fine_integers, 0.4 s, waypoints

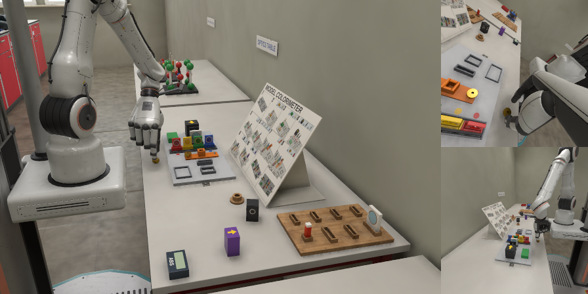R 288 222 48, -1 0 -100, -25 -97 0, 20, tips 21 38 176, 24 97 178, 7 62 106, -14 57 94, -30 55 84. Base. Camera 245 -1022 592, 21 89 -40, 97 -23 -1
28766,22217,4825,31142,-4013,-103,2042,2129,3752,17641,2421,9694,17794,664,6153,10564,-1383,5686,9355,-2992,5529,8432,0,0,0

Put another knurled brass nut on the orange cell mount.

28780,22218,3780,31160,-4138,-92,988,2174,4579,17459,2499,8968,17615,654,6163,10024,-1416,5727,8943,-2972,5631,8063,1,-9,-1
